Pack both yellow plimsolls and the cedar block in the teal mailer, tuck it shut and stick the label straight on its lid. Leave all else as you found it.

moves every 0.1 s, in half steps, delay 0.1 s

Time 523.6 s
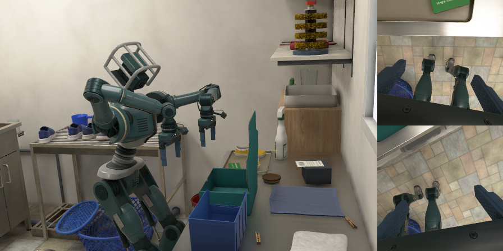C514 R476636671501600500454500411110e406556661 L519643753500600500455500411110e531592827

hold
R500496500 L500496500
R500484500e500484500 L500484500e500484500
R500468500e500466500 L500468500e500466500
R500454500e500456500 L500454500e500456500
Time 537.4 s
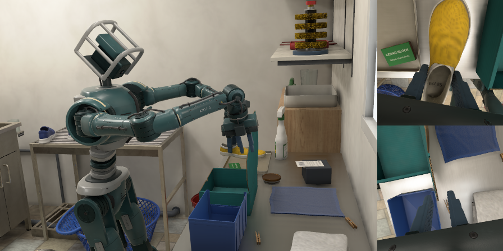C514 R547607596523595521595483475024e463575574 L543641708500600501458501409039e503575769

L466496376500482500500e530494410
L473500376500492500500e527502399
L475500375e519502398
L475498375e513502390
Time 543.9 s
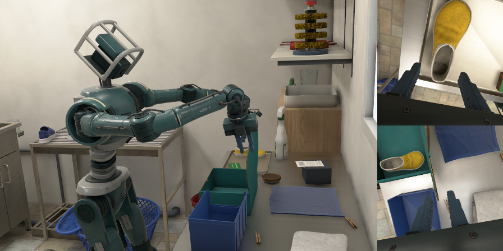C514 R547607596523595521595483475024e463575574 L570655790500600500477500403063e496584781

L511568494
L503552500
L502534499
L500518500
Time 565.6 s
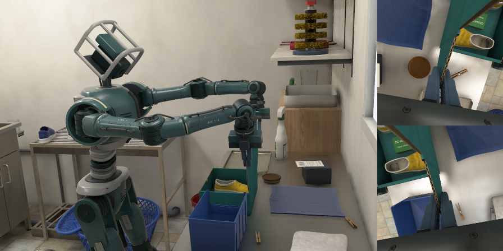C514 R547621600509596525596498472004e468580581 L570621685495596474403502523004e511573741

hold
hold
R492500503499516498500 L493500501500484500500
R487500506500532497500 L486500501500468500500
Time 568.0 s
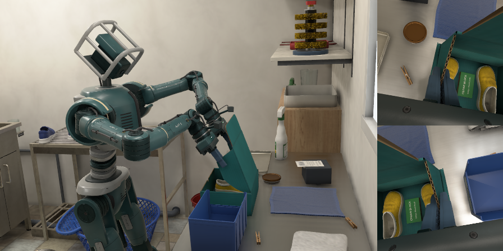C514 R529628619558580484471501404002e455588566 L543628678559580485477498403003e506565759

R471544515493506459500e485544497 L470542501486494460500
R473548511492502458500e484546500 L473544501488498459500
R477550510489500457500 L477548503489500457500
R479552509489498457500 L478548502489500457500
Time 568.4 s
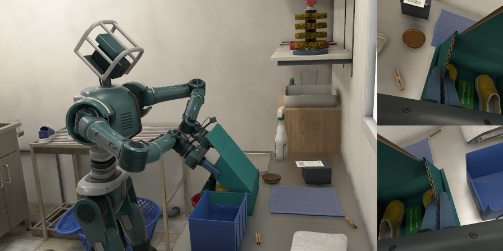C514 R523637621579556476467506406002e452597565 L537637679580557481481494402003e508575757

R485548507490498462500 L483544501489502460500
R489542506491498469500 L489538499491502466500
R494526505495498481500 L493522498495502481500
L498508497499502493500
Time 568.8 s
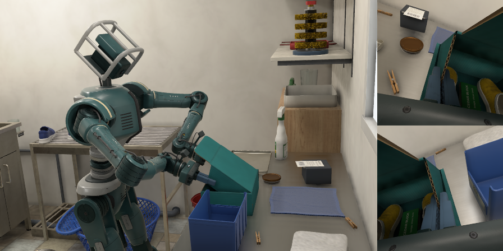C514 R520646622591532473469508405002e449609567 L534646680592532478479492402003e509590752

hold
hold
L498498501509506495527e496508518
L493496508516512495500e491510527
L473488514513510494500
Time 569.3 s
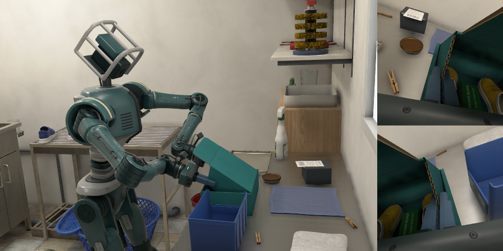C514 R519646622591531473469509405002e448610568 L534646680592531477478494403004e508592753

L452482520506508495500e491510527
L455480530506518488500e476518560
L475480540508530478500e460510598
L495484545509542470500e438500625
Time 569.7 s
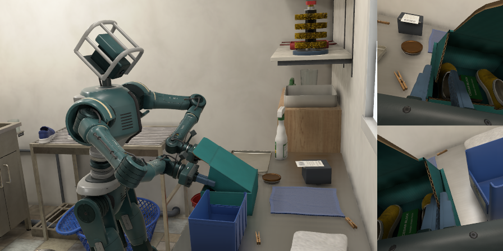C514 R519646623591531474470508405002e448610568 L526643684591528470469503405029e505595761

L508486542508548465500e421492632
L510484538510552464500e407486624
L505478529511554463500e407486602
L499470518511554463500e417488576
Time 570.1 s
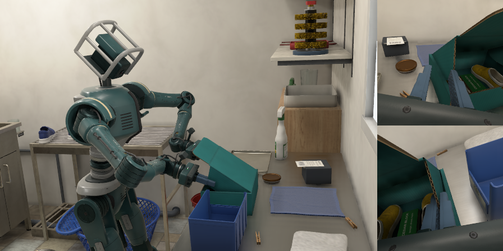C514 R519646623591531474470508405002e448610568 L526639693581510443442519421029e489593787

L496464511511552463500
L494462505511552463500
L490460500510554464500
L489462499510554464500
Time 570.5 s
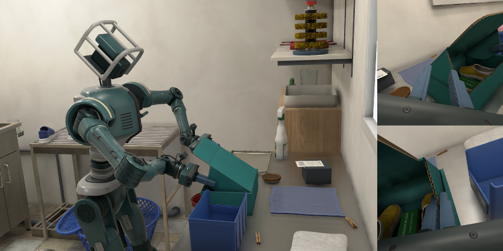C514 R519646623591531474470508405002e448610568 L526632696556498417426543449029e476589799

L486464498510554464500
L484466492511554463500
L480468485511554463500
Re500500500 L477472477511552466500e545466467
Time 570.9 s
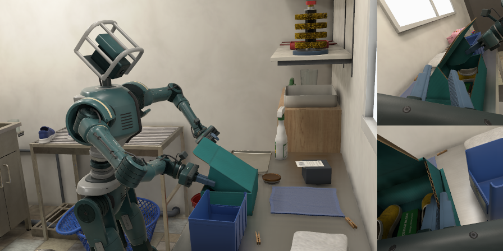C514 R519646623591531473470508405002e448610568 L523624696519495402427566482029e477584799

L476476470510550467500e555458454
L479482461507538474500e551464455
L482490451505526483494
L484496444501512492500
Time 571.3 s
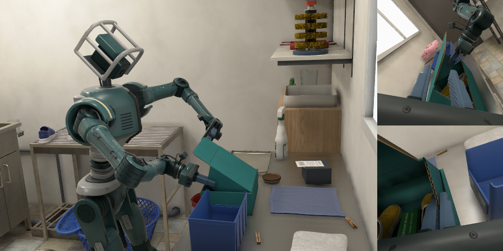C514 R519646623591531473470508405002e448610568 L519619689485502401444582510029e487576791

L487502444500504497500
L491502463500500500494
hold
L500498500500498500494
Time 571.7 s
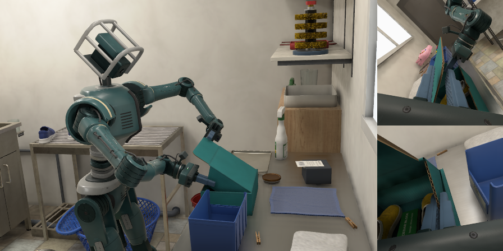C514 R519646623591531474470508405002e448610568 L516619679479504402447584515017e493576785

hold
L501500502500500500496
hold
L500500500500500500497
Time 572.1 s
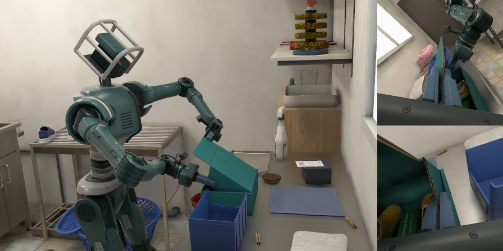C514 R519646623591531473470508405002e448610568 L516619679480504402447584514005e493576785

hold
hold
R496500498492496503527
R486498496485490504500 L500500500500502497500
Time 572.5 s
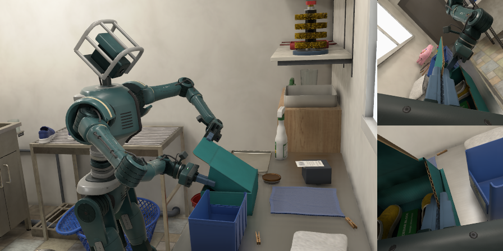C514 R519646623591531473470508405002e448610568 L516619679480503402447584514002e493576785

R464490506485490504500e494490487 L502500499496502482504
R445484521488492504500e502496496 L503502498491500463500
R441494552480484513500e521504517 L504504499486500447500
R446508581466474522500e545506541 L508508497481500434500
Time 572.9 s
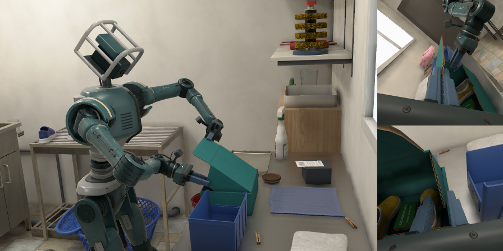C514 R512645624592531477476497403029e448608566 L516619679480503402458590511002e492578785

R453518598457468526500e562510563 L509516498479500425500
R458514605454466529535e569508578 L509524498478498423504
R465492604455466530500e573494585 L509530498476498422500
R476460598457466529500e571474587 L509534498476500422500e510528484
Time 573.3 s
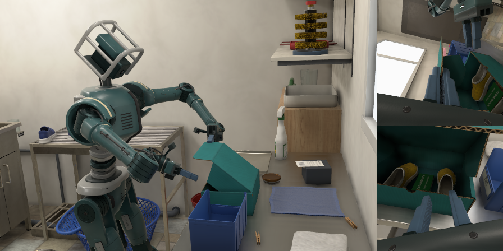C514 R502647643589543486500467405030e459610578 L518622678480500402506600498003e493584785

R490426584461470525500e565454579 L510534497478500423500e514522479
R503404569465474523500e556438568 L512530496480500429500e515518478
R519400556463472524500e549408556 L512524496483500442500e513516477
R530408545460470527500e539366540 L510516497486500457500
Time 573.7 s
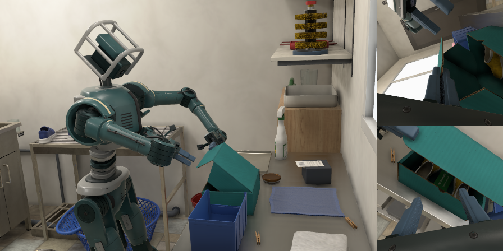C514 R499633662582556490528445422064e473601595 L520629678479496402556581485003e495589781

R545428528455468528500e521348524 L506508498492500473500e504510492
R554448513455466530500e503370510 Le500506500
R561462503454466532500e495412507
R562470497457466529500e495444509
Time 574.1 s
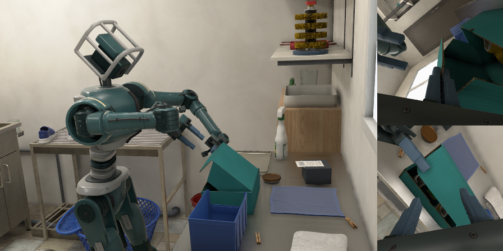C514 R508617669572569489556433451064e478573601 L522631677478495402571567481003e496591779

R562490494469474522500
R557508491482486512500
R535512493491494505500
hold
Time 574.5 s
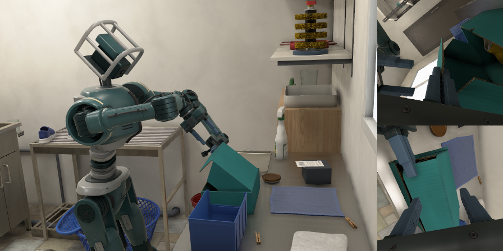C514 R521614668562577484574436479064e477566603 L522631677478495402571567481002e496591779

hold
R499500498
hold
hold
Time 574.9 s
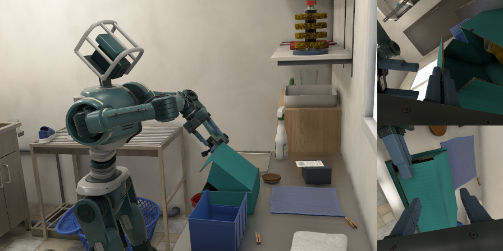C514 R522615668562577483574436480064e478566603 L522631677478495402571567481002e496591779

R504500499 L494494502504500515531
R509502498 L490486503509500534500
L487478506514500553500
L485474507519500566500
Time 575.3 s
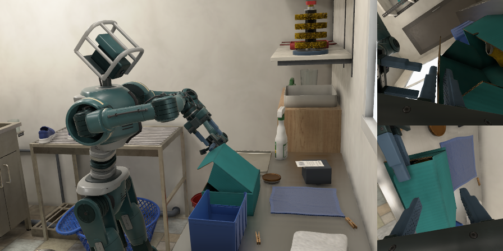C514 R523615667562576483574436480064e477567603 L521630678479496402563576483017e496589780

L486470511520500571500
R500498500 L495472519518500565494
L512484544516498546500
L535498564515498526494
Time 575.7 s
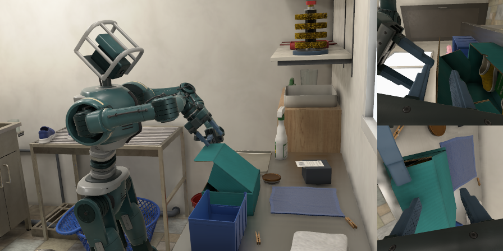C514 R524615667562576484574436480064e478567603 L518624680481498402520598495029e494582784

L574518549522494508500
L606536518529490498494
L623546497534490491500
L623550492535490490494
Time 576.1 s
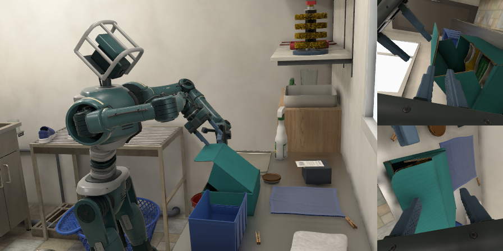C514 R524615668562576483574435480064e477567603 L532627690485512402509599510017e494577783

L619552483533488490500
L614556471531488491496
L608562456529488492500
L598564443527490492497
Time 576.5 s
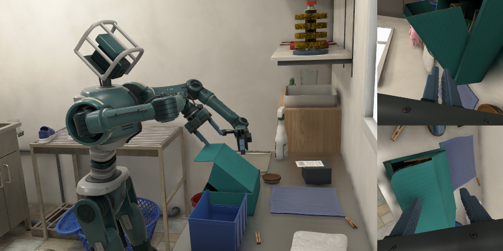C514 R524615667562576483574435480064e477567603 L558638687494535407513593534004e505577765

L581560441524492491500
L565556444519492492500
L541554445513494494500
L508556443508496497500
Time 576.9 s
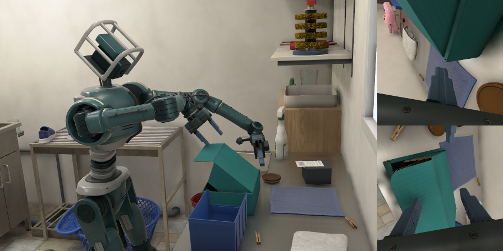C514 R524615667562576483574436480064e478567603 L576649676501551414515585550000e510588741

L484548451
L475530474
L477514493
hold
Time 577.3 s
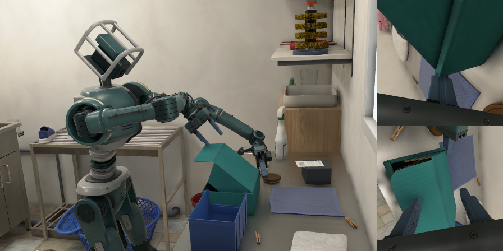C514 R524615667562576483574436480064e477567603 L574659666503554416515583554000e510594733

L494502499
hold
hold
R499510496500498500500 L497502500500498500500
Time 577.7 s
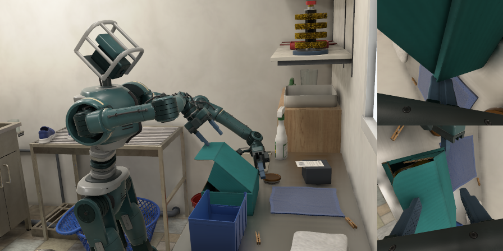C514 R524615667562576484574436480064e478567603 L573659666504554416515583554000e510592735

R497522492500496500500 L496504501500496500500
R497532492
R498536497 L498502501500498500500
R499540498
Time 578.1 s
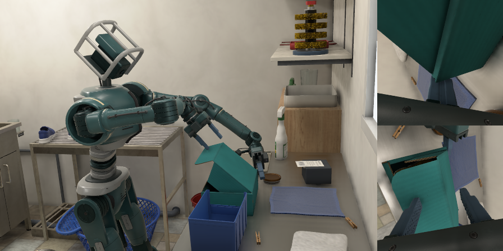C514 R523620666563576485574436481064e477569601 L572660667505554416514583554000e510592737

R499540498
R502540499
R509538498500500500495
R518534496
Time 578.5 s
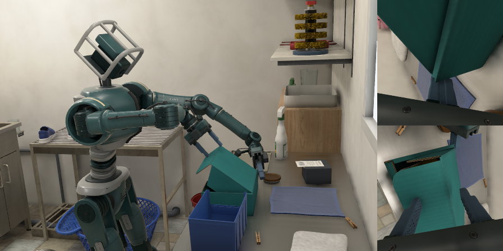C514 R523628666562577485574436481064e478573601 L572660667505554416514583554000e510591737

R522532495
R522532495499500498497
R519534495
R510536497e502514506
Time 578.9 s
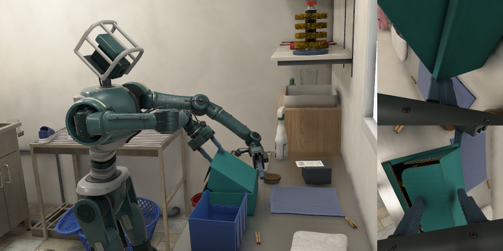C514 R526635665562577485574436481057e478577602 L573660667506554416514583554000e510591737

R503536500500500500500e502514503
R498536501501500502500e501516504
R496534501502500506509
R491524502506500521500
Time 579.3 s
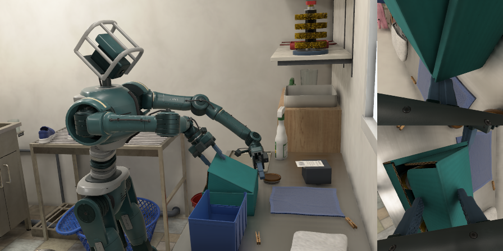C514 R526642666562577485575437481057e479580603 L572660667505554416514583554000e510591737

R485518504509500537500
R482522504510500538497
R481536505509500534500
R485542504505500522500
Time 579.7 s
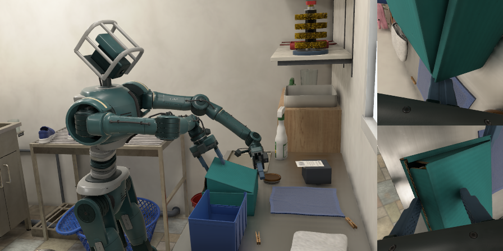C514 R523646666543590490587456478064e478583601 L572660667505554416514583554000e510591737

R491540502
R496534501
R498524501
hold
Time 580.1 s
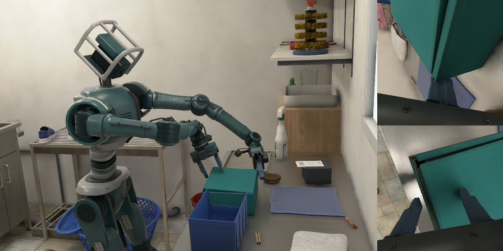C514 R522654667537592491590462478064e478588602 L572660667505554416514583554000e510591737

R500504500501500502503
hold
hold
hold
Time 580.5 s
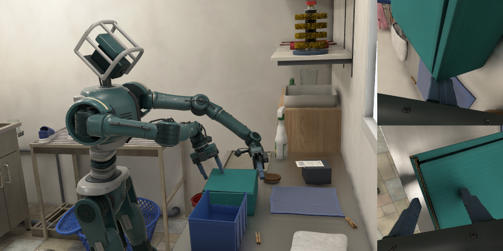C514 R522655667537593491590462478067e478589602 L572660667506554416514583554000e510591737

hold
R500476500 L513484500500498500500
R502452499500502500460 L524466504500494500500
R505428491503510500460e500460490 L523444510
R509422480505522503460e499456486 L515434516
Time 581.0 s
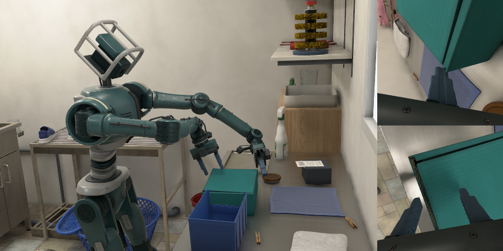C514 R522648666536593491590463477058e478586601 L575655667508554416512583554000e510589737

R516442465508538507468 L510434515
R520472454512552509500 L507446512497500500533
R522486447513558507500 L504450512480502498500
R523488446513560507500 L497446515458504492500
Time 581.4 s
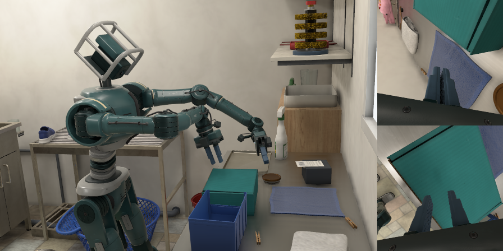C514 R525638658529595488580469448022e477580598 L577642670508552415513584552007e511580741

R523488449513560510500 L501428530434500481500
R522486450513560510500 L511404550418490468500
R522488450513558507500 L523398574414474459500
R522486450513558507500e493496485 L530404596417458453500
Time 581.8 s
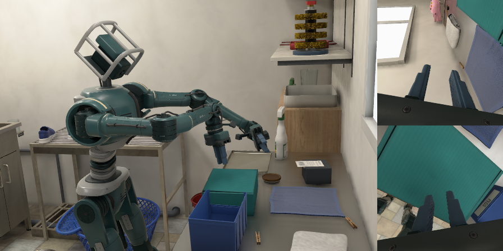C514 R530635647517598488551481416022e476582594 L579625678516504401528596508033e508588755

R523486449515560509500e493492488 L536424617426440454500
R524486450513560507500 L539446630435426460500e452582548
R523488451512558509500 L538476638446412471500e450580540
R521490453512556509500 L537510637459406487500
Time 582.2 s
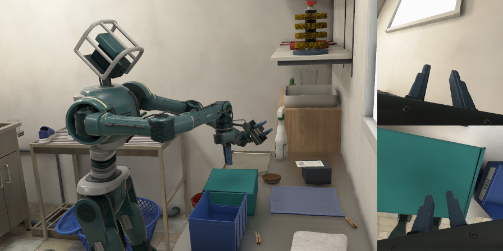C514 R535632637507600493511493401022e475581592 L586610703548449429560578484033e499603768

R520486461511548507500 L536542622473406511500
R514492469509536505500 L535576600480414533500
R508496484505520503500 L535600557491432556500
L534612511495454571500e488526491
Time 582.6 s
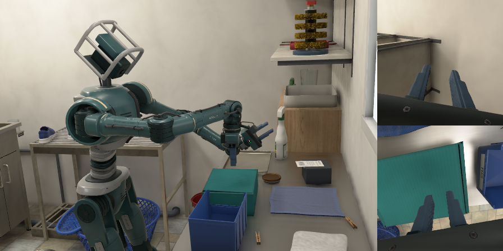C514 R538630629500600500479500402022e474582591 L593621727584449482553584508033e490616773

L527606466496480575500
L518590440494500573500
L510568429495514568500
L501548428494520561500
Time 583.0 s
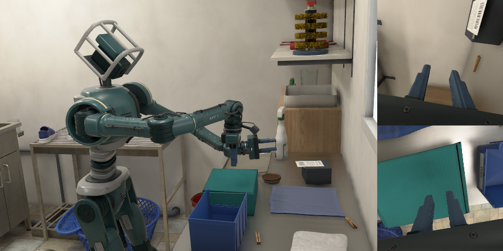C514 R538630629500600500478500402022e474582591 L598641719600499493502600509033e489620771

L495532435494522553500e530452499
L492516448494520548500
L491502466494516543500
L492492481493514539500
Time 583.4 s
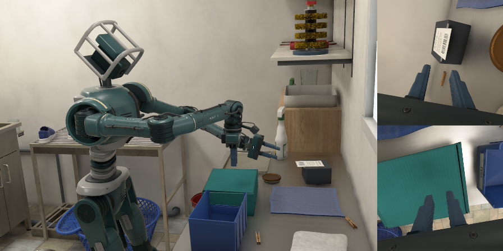C514 R538630629500600500478500402022e474582591 L597646706591534478467594508033e495611770

L495486497492508529500
L498486504493504521500
L498494504
hold
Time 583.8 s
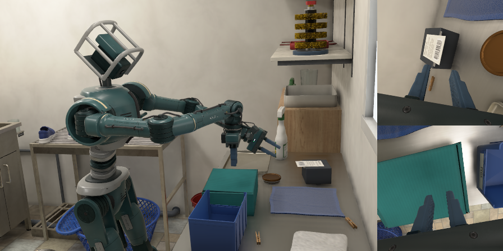C514 R538630629500600500478500402022e474582591 L597643705582548471451587505033e499600772

hold
hold
B504500500
B515500500
B525500500
